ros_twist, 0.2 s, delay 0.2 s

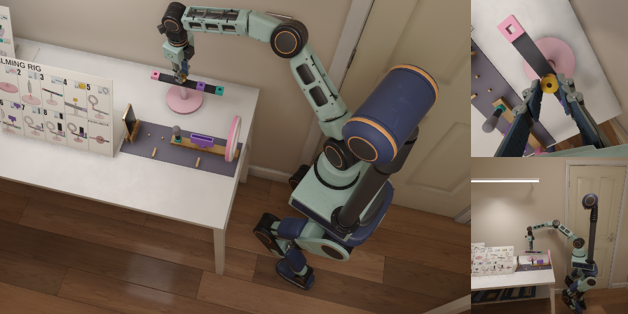R 651 24 156, 0 0 -100, 10 -100 0, 27. Base. Camera -65 740 1511, 25 -37 -89, -81 -59 2

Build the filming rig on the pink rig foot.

twist: {linear: {x: 0.003, y: 0.001, z: -0.008}, angular: {x: 0.00, y: 0.00, z: 0.00}}
gripper: {position: 0.014}
cmd_vel: {linear: {x: 0.000, y: 0.000}, angular: {z: 0.00}}
